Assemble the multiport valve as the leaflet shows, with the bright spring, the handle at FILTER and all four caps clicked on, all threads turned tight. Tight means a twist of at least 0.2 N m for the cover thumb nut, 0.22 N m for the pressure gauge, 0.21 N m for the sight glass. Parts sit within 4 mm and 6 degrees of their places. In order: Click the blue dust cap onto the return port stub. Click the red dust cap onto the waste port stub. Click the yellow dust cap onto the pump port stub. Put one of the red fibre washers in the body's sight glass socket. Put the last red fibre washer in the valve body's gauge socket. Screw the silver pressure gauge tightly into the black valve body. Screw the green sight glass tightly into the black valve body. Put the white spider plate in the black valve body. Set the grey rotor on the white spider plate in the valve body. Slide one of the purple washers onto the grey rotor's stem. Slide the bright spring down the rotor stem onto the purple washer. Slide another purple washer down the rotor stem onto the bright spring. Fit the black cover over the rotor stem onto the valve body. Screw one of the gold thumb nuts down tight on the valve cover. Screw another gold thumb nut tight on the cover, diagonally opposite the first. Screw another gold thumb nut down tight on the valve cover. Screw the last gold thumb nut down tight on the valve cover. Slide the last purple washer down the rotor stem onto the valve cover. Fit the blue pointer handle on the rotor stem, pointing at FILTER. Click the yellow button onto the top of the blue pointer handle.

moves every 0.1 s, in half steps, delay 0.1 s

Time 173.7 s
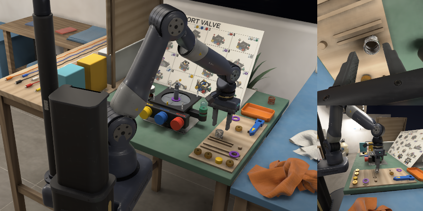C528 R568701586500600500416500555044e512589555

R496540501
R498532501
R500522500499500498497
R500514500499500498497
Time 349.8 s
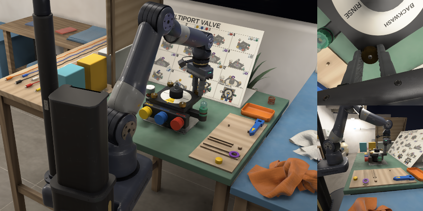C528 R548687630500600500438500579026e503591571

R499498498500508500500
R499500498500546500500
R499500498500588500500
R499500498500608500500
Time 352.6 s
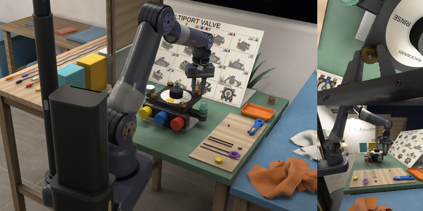C528 R548687630500600500400500493026e503591571

R499500498500580500500
R499498498500548500500
hold
hold
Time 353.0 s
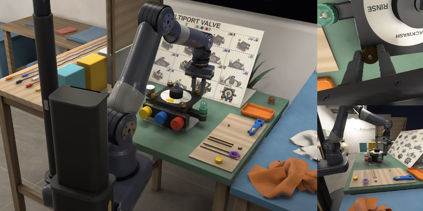C528 R548687630500600500409500541026e503591571

hold
R499498498500500500510
R499498498500500500507
hold
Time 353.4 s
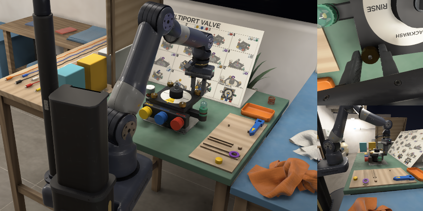C528 R548687630500600500409500541035e503591571

R500500500
R500500500500476500500
R499500498500434500500
R499498498500406500500
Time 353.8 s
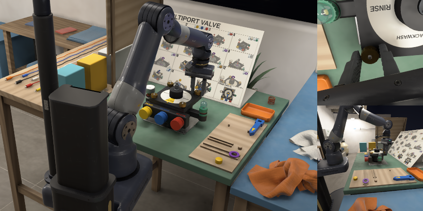C528 R548687631500600500404500527033e503591571

R499498498500398500500
R499498498500396500500
R499500498500394500500
R500500500500396500500
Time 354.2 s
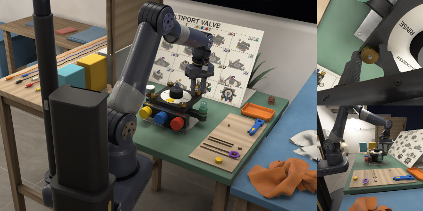C528 R548687630500600500412500453033e503591571

R500500500500394500500
R499498498500396500500
R499498498500396500500
R499498498500396500500
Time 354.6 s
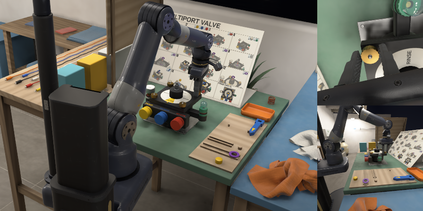C528 R548687631500600500472500404033e503591571

R499500498500394500500
R501500497500396500500
R501498497500396500500
R499498498500396500500
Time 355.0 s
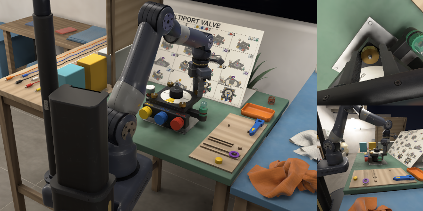C528 R548687630500600500548500412033e503591571

R499498498500396500500
R500500500500396500500
R500500500500394500500
R499498498500404500500
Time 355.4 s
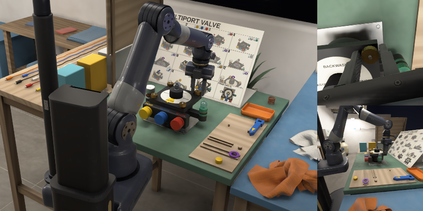C528 R548687631500600500596500472033e503591571

R499498498500414500500
R499498498500440500467
R499500498500472500500
hold
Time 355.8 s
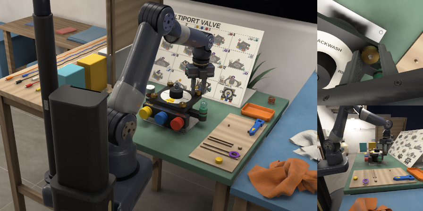C528 R548687630500600500597500526027e503591571

hold
R499500498500524500500
R499500498500566500500
R499500498500596500500
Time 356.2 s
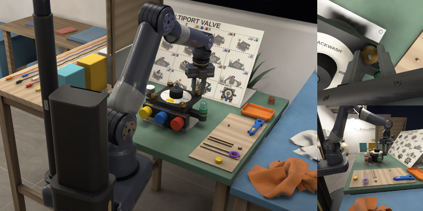C528 R548687630500600500599500514026e503591571

R499500498500604500500
R499500498500604500500
R499500498500604500500
R499500498500604500500
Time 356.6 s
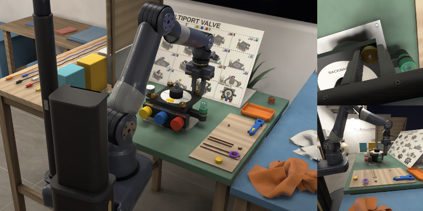C528 R548687630500600500580500440026e503591571

R499500498498606501500
R499500498498604501500
R499500498500604500500
R499500498500606500500
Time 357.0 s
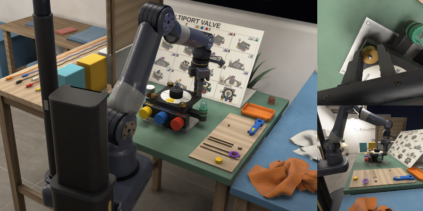C528 R548687630500600500513500401026e503591571

R499500498500604500500
R499500498500604500500
R499500498500604500500
R499500498500606500500
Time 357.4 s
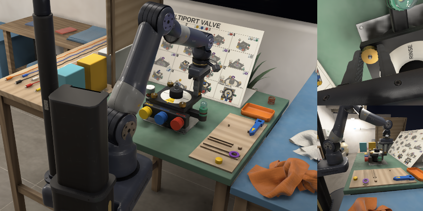C528 R548687630500600500440500420026e503591571

R499500498500608500500
R499498498500598500500
R499498498500588500500
R499498498500564500500
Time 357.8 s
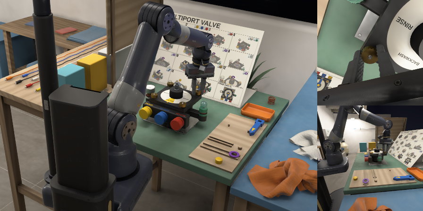C528 R548687631500600500402500482025e503591571

R499498498500532500500
hold
hold
R499498498500504500510
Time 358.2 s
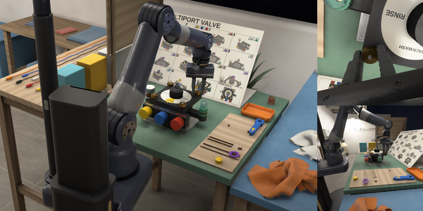C528 R548687630500600500400500502026e503591571

hold
hold
hold
hold
R499490498
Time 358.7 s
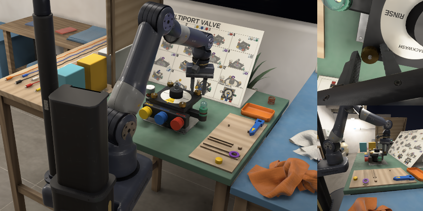C528 R548687630500600500400500503036e503591571

R499478498500498500500
R499466498
R499460498500498500500
R500468500
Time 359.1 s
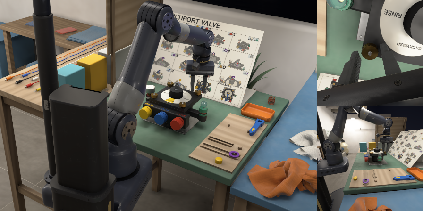C528 R548683630500600500400500503036e502590570

R500480500
R499490498
hold
hold
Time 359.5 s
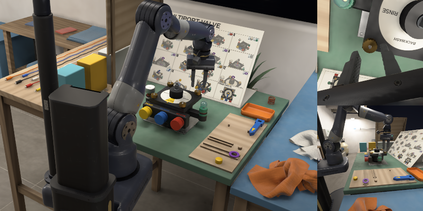C528 R548678630500600500400500502036e501590569

hold
R505492490500492500518
R512486474500484500500
R522490445500474500500
R532500418500466500500
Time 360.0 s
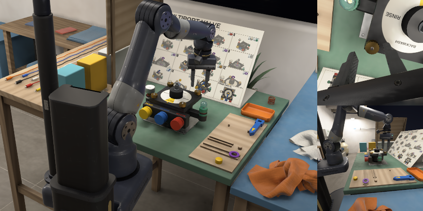C528 R550677628500600500400500496050e500589567

R541510402500464500500
R542518395500462500500
R542524393500462500500
R542524393500464500500
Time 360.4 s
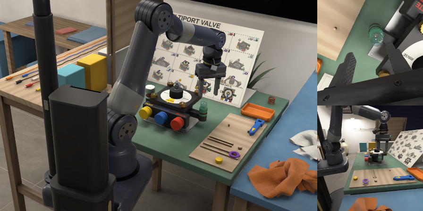C528 R557679608500600500405500470054e501585558

R543526392500464500500
R543526392498464501500
R542526393497464499500
R542528395499464498500
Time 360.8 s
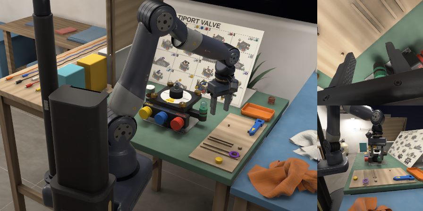C528 R566685585499600500417499445054e503584550

R539528403500464500500
R536530412500466500500
R529532428497470499500
R520530446497476499500
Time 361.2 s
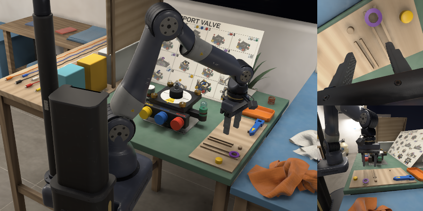C528 R574691563499600501434500425054e509586543

R512524468499484498500
R506516487500490500500
R500508496
hold
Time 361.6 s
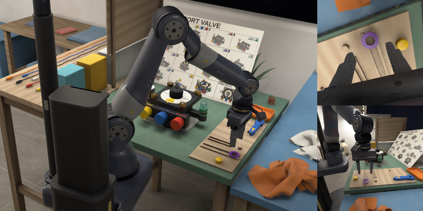C528 R578697555499600500445500417054e513587541

R498500501499500498500
hold
hold
hold
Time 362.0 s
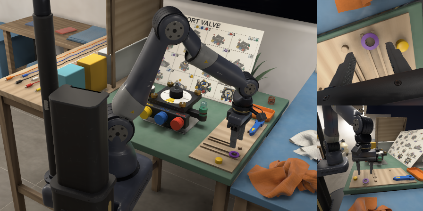C528 R578697555500600500445500416054e513587541

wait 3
R499500503
hold
R500500500
hold
R499504498500500500496
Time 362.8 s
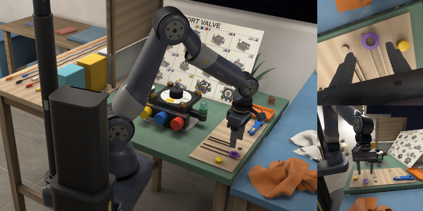C528 R578697556500600500445500416054e513587542

R498516501
R498530501500500500497
R500540500
R499540498
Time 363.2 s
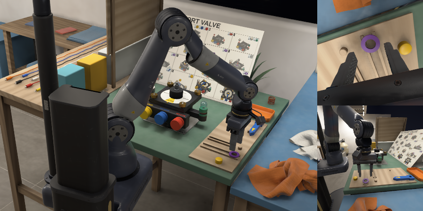C528 R578702556500600500445500416049e515588542

R497534499
R498526501
R500518500
R500510500
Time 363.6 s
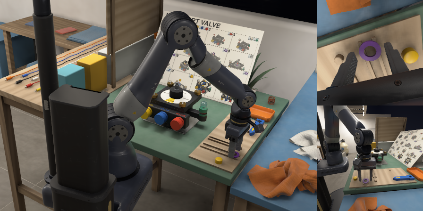C528 R578709556500600500445500416049e520591543

hold
hold
R500500500500500500496
hold
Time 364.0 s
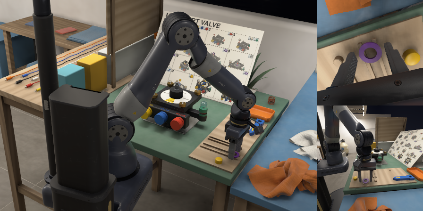C528 R578710556500600500445500416049e521592543

R499498498500500500496
R497498499
R498500501500500500496
hold
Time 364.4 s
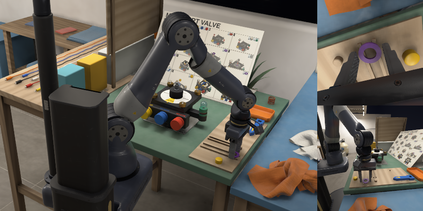C528 R577710556500600500445500416039e521592543

R500498500500500500496
hold
R500500500500500500496
hold
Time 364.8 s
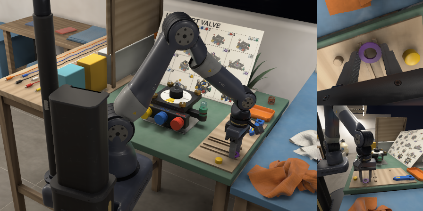C528 R578710556500600500445500416037e521592543

hold
R497498499
hold
R500496500
R500482500
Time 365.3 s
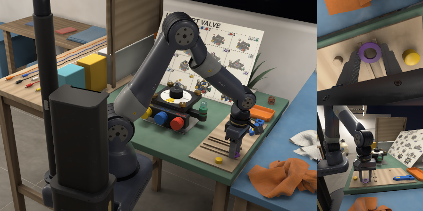C528 R577710556500600500445500416037e521592543

R495464504
R478446527
R458436554
R442434575
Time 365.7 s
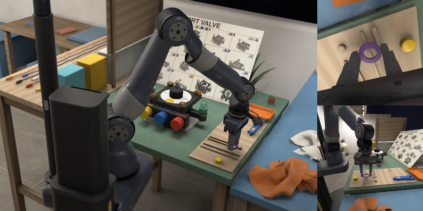C528 R575701560500600500445500416037e515589543

R432438587
R428444595
R427446597
R426448595
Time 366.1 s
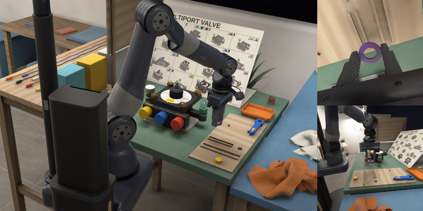C528 R560688579500600499445500416037e501583547

R426446595
R426446595
R426448595
R426450595
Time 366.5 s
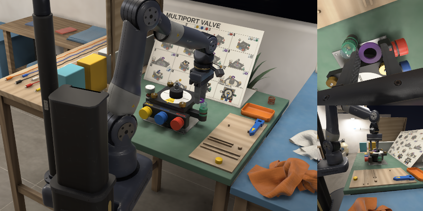C528 R545677599500600499445500416037e491581549

R428452595
R434462588
R444476574
R459496551
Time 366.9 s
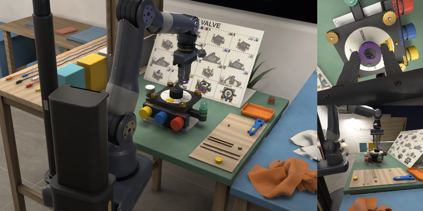C528 R530667619500600499445500416037e487581553

R476514532
R490522514
R499520503
R499512498
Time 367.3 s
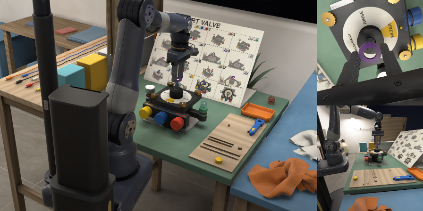C528 R526670625500600500445499416037e487582557

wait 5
R501500497
hold
hold
hold
R502506499
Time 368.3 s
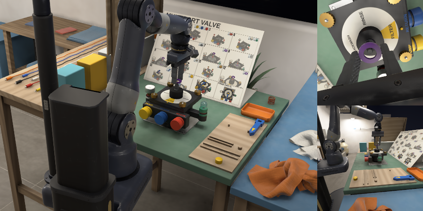C528 R526671625500600500445500416037e487582558

R500516500
R499520498
R499518498
R502522499
